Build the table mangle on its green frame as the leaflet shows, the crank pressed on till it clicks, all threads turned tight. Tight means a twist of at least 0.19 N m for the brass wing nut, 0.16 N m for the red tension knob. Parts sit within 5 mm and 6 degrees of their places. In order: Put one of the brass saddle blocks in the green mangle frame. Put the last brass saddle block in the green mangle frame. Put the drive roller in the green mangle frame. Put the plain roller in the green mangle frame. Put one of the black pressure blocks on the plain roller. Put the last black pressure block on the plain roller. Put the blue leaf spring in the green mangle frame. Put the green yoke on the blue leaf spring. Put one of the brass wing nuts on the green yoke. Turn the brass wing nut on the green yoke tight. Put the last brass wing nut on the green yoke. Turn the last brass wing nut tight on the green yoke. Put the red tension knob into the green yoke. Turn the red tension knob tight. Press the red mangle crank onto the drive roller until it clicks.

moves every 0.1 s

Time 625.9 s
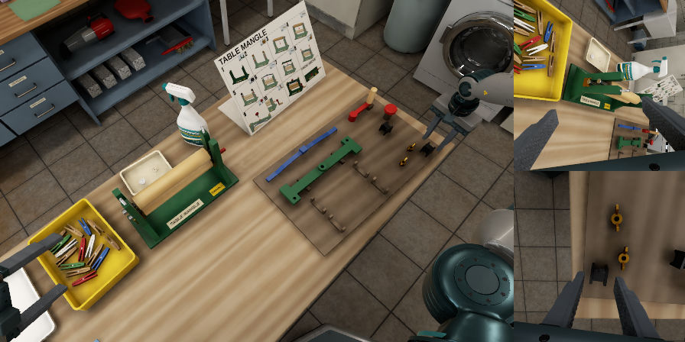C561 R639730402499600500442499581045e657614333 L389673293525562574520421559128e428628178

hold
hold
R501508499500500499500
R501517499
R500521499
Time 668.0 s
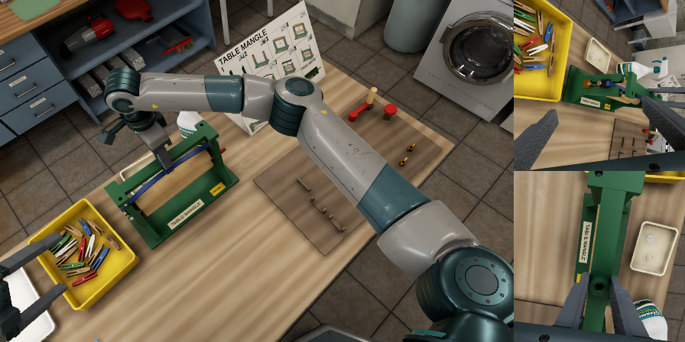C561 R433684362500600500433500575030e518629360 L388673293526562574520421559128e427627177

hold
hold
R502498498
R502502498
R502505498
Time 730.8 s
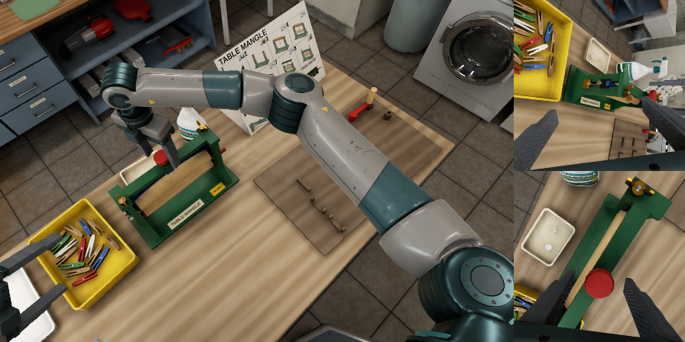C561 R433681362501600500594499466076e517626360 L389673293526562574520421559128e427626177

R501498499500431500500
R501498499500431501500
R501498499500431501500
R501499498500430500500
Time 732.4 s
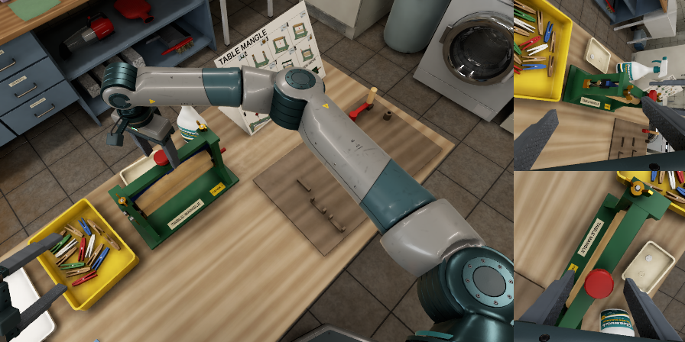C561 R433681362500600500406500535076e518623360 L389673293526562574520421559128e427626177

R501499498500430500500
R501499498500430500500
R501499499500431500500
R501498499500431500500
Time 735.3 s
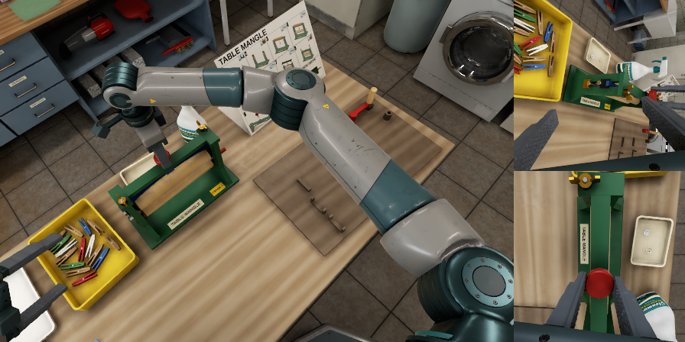C561 R433681362500600500452500588040e518624360 L389673293526562574520421559128e427626177

R500498498500570500500
R500498498500570500500
R500498498500570500500
R500498498500569500500
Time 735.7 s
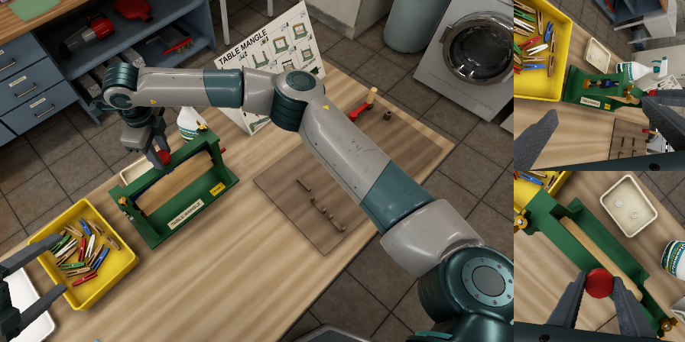C561 R433681362500600500528500596040e518625360 L389673293526562574520421559128e427626177

R500498498500569500500e495499497
R500498498500569500500
R500498498500570500500
R500498498500570500500
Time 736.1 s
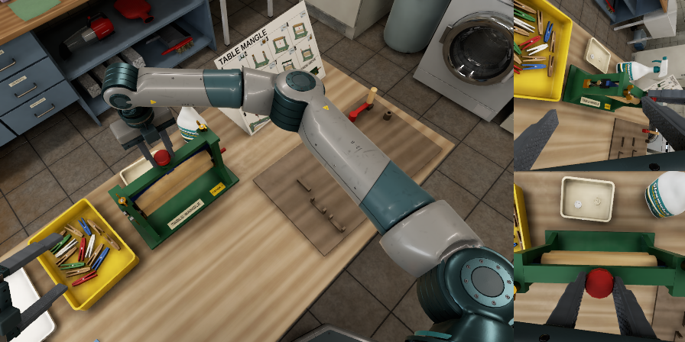C561 R433681362500600500587500549040e518625360 L389673293526562574520421559128e427627177

R500498498500570500500
R501498498500570500500
R501498498500570500500
R501498498500569500500
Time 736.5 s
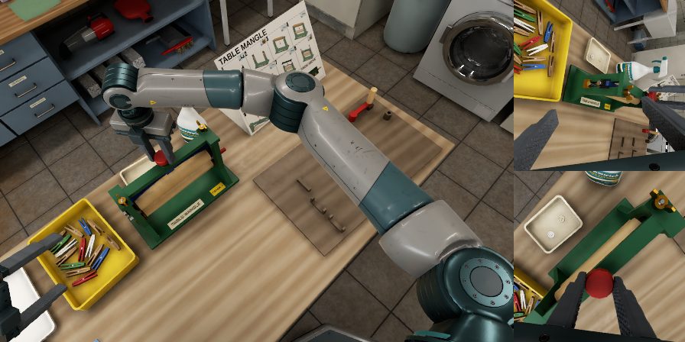C561 R433681362500600500596500472040e518626360 L389673293526562574520421559128e427627177

R501498498500569500500
R501498498500566500536
R501498498500548500500
R501498498500527500500
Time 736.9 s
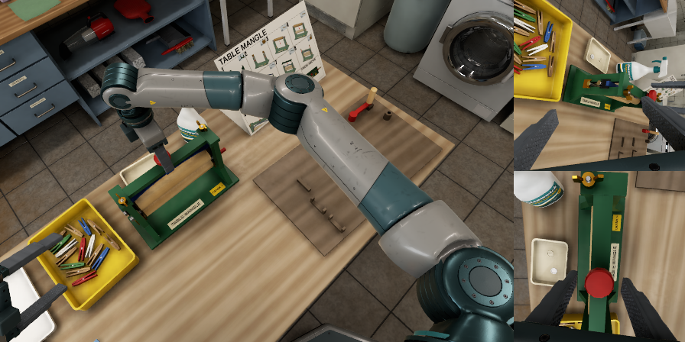C561 R433681362500600500554500416076e517627360 L389673293526562574520421559128e427627177

R501499499
R501499499500499500500
R501499499500479500500
R501499498500457500500
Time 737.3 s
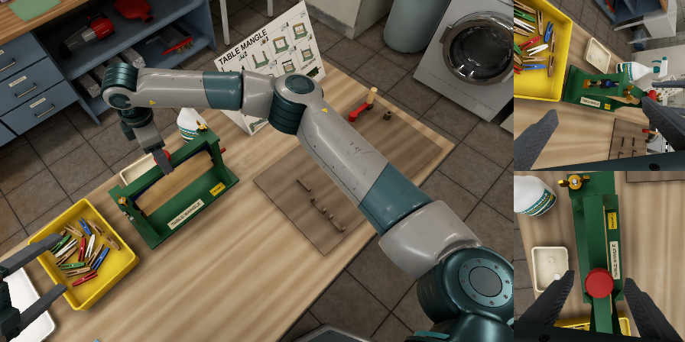C561 R433681362500600500551500414076e517627360 L389673293526562574520421559128e427627177

R501499498500440500500
R501499498500433500500
R501498499500431500500
R501498499500431500500
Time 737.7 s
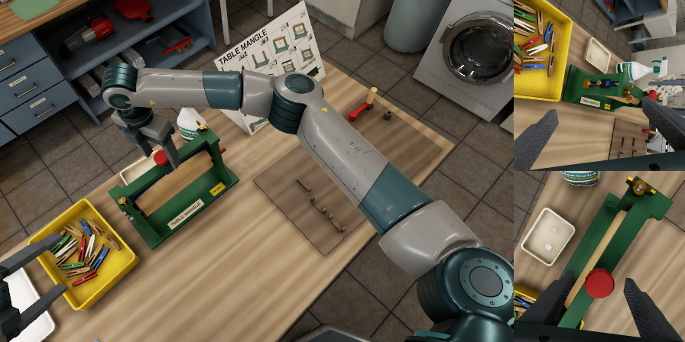C561 R433681362500600500594500467076e517626360 L389673293526562574520421559128e427627177

R501498498500431500500
R501499498500431500500
R501499498500430501500
R501499498500430501500
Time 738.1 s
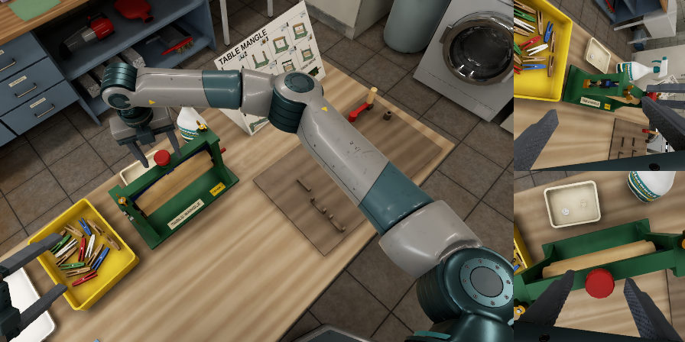C561 R433681362501600500591499542076e517626360 L389673293526562574520421559128e427627177

R501498498500430501500
R501498499500431500500
R501498499500431500500
R501499499500431500500
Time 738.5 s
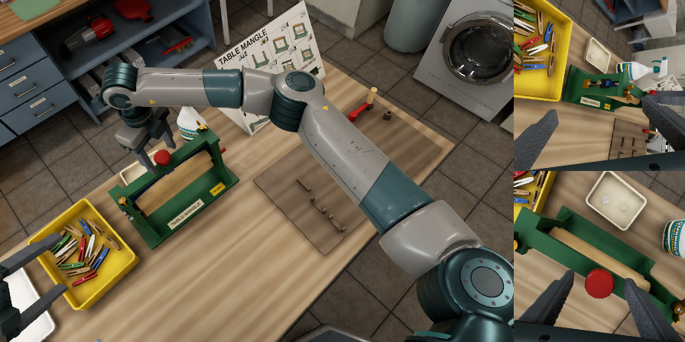C561 R433681362500600500534500594076e518625360 L389673293526562574520421559128e427627177

R501499498500430500500
R501499498500430500500
R501498498500431500500
R501498498500431500500
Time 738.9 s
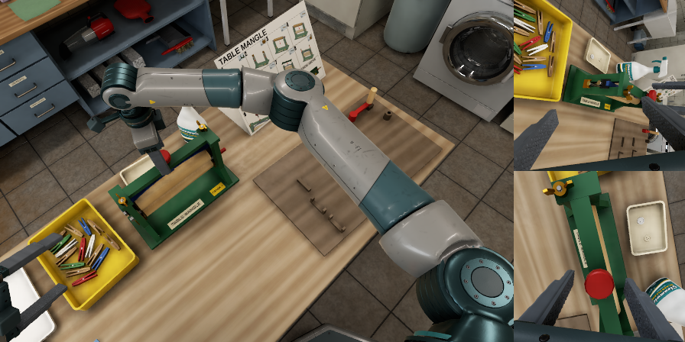C561 R433681362500600500458500591076e518624360 L389673293526562574520421559128e427627177

R501498498500431500500
R501498498500430500500e497494498
R501498499500430500500
R501498499500430500500
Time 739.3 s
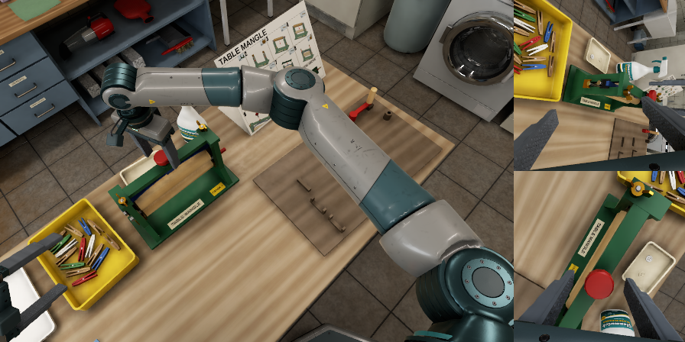C561 R433681362500600500406500534076e518623360 L389673293526562574520421559128e427627177

R501499499500431500500
R501499498500431500500
R501499498500431500500
R501499498500431500500
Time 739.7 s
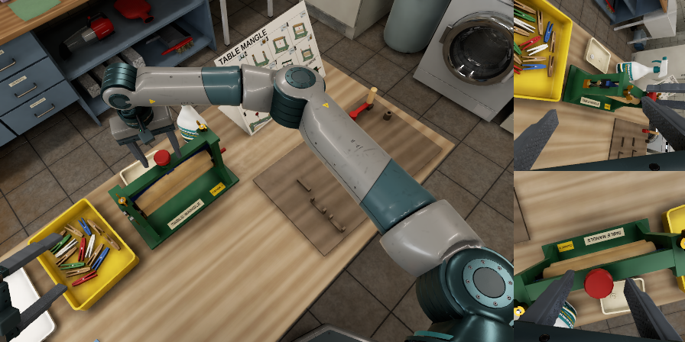C561 R432681362500600500409500458076e518622360 L389673293526562574520421559128e427627177

R501498499500430500500
R501498499500434500500
R501498499500452500500
hold
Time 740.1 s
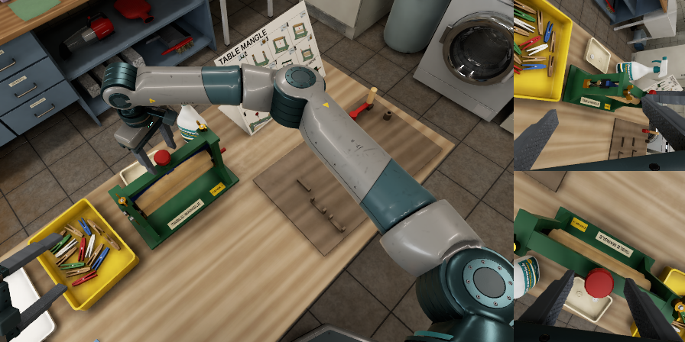C561 R433681362500600500460500408076e518622360 L389673293526562574520421559128e427627177

R501499498500490500500
R501499498500497500460
R501499498500499500460
R501498498500500500460
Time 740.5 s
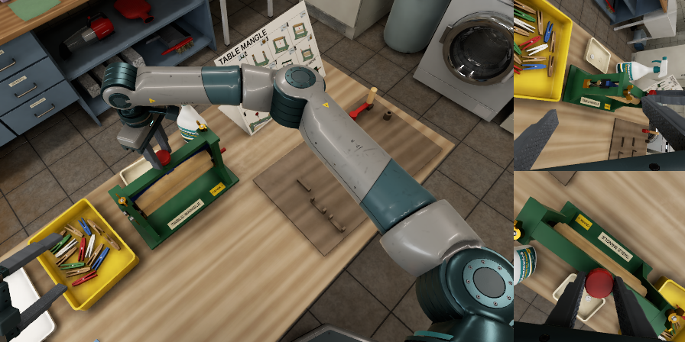C561 R433681362500600500468500405041e518622360 L389673293526562574520421559128e427627177

R501498498500500500490
R501498498500500500490
R501498498500500500490
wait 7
R502498497
hold
hold
hold
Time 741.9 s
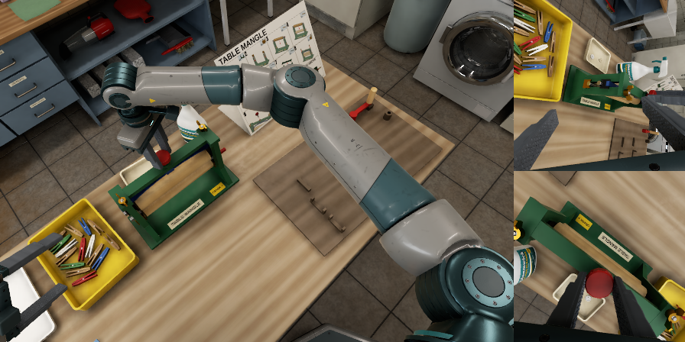C561 R433681362500600500468500405040e518622360 L389673293526562574520421559128e427627177

R502498497500522500500
R501498497500544500500
R501498497500562500500
R501498497500568500500
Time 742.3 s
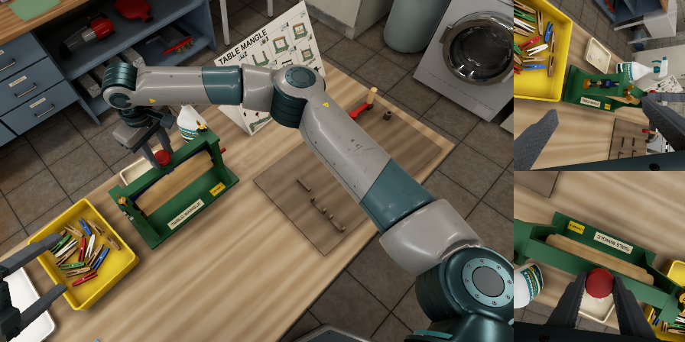C561 R433681362500600500437500423040e518622360 L389673293526562574520421559128e427627177

R501498497500569500500
R501498497500570500500
R501498497500570500500
R501498497500570500500
